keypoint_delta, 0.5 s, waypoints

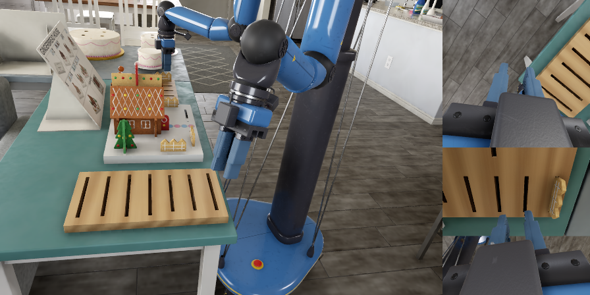R -193 437 1393, 1 100 0, -37 0 93, 26. L 39 332 500, -19 94 -28, -63 10 77, 26. Base. Camera 549, 5 50 86, 100 -9 0

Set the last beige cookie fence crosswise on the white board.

R478521574489500498506499503 L500500500 B500500500
